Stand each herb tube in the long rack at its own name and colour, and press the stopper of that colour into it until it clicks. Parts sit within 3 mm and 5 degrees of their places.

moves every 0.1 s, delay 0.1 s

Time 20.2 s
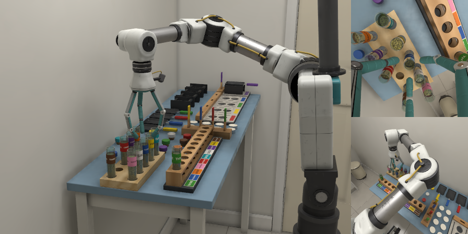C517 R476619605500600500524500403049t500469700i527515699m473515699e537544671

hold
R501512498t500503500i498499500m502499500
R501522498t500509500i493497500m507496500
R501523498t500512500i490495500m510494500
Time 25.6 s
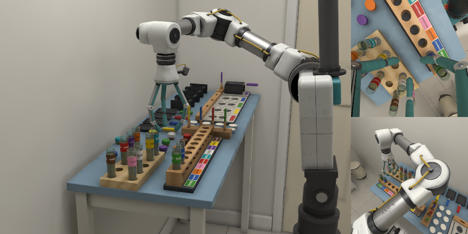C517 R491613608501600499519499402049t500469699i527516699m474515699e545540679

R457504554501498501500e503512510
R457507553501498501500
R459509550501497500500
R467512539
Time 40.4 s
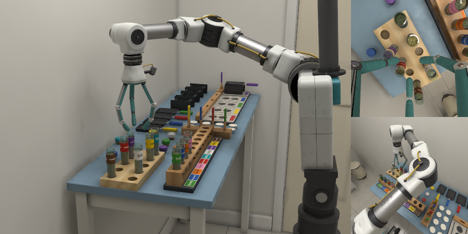C517 R465615610501600500523500403049t500469699i527515699m473515699e533546665

R488511499
R496505499500499501500
hold
hold
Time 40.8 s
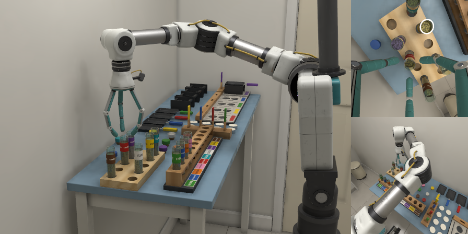C517 R459619610500600500524500403049t500469699i527515699m473515699e531548663

hold
hold
R501511499t500504500i496498500m504498500
R501522499t500510500i491495500m509495500
R502523499t500511500i490495500m510494500
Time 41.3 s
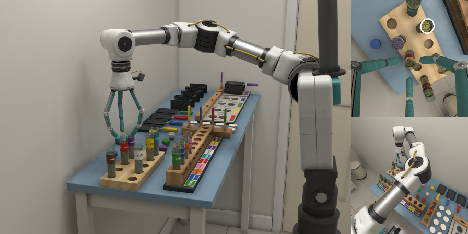C517 R460622610500600500524500403039t500474699i523513699m477513699e531549664

R501514499t500501500i499500500m501500500
Rt500504499i494497498m506496498
Rt500501500i499499500m501499500
Rt500503501i498498501m503498501
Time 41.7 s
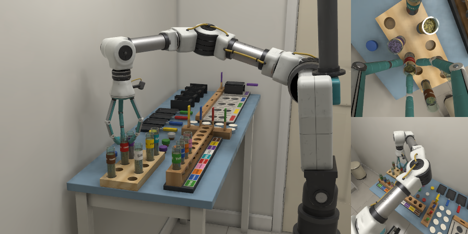C517 R460626610500600500524500403026t500480699i517510698m483509698e530551664

R501498499t500501500i499499500m502499500
R501491499t500507498i490494497m510495497
R501481499t500513495i483490493m517490493
R501463499t500514495i481490493m518489493
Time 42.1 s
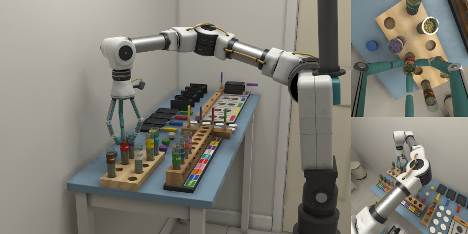C517 R460625610500600500524500403024t500481699i516509699m484509699e531550664

R504449499i482490493
R509440500i483489493m518490493
R517438501500501500500t500512496
R528443504
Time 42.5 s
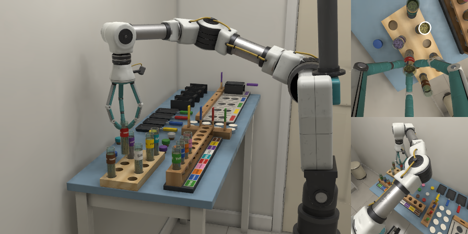C517 R462606611500600500523500403022t500483698i515509698m485508699e534542664

R539450507500502500500e525473519
R549461510
R557472511500502500500
R562484512
